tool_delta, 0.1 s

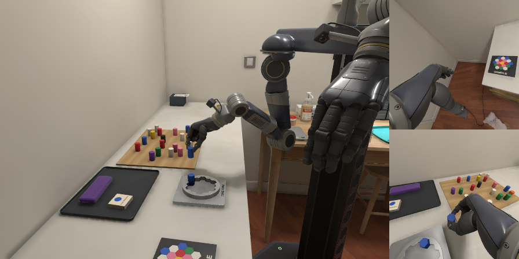R -14 405 909, -39 85 -35, -66 0 75, 8, tips 15 32 124, 16 64 125, 7 45 63, -10 43 56, -22 42 51. L 214 169 373, 0 100 0, 79 0 62, 96, tips 15 12 123, 21 -106 124, 4 -106 125, -13 -107 122, -28 -104 102. Base. Camera 522, 0 34 94, 100 1 0

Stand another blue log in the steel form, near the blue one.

R509450507507500490492t502511497i501489497m500499501r500500500l501499500 L500500500500500500500 B500500500
